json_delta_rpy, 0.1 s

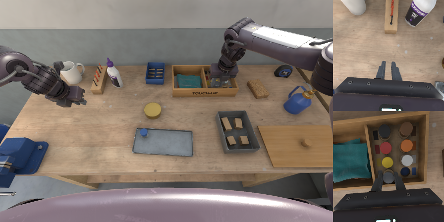R 652 -248 65, 14 0 -99, 0 -100 0, 31. L 509 361 105, 33 -1 -94, -1 -100 0, 16. Base. Head 0 56. Camera 128 1 610, 55 0 -83, 0 -100 0

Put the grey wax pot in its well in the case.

{"right": {"position": {"x": -1.1, "y": 0.8, "z": 0.2}, "grip": 0.23}}
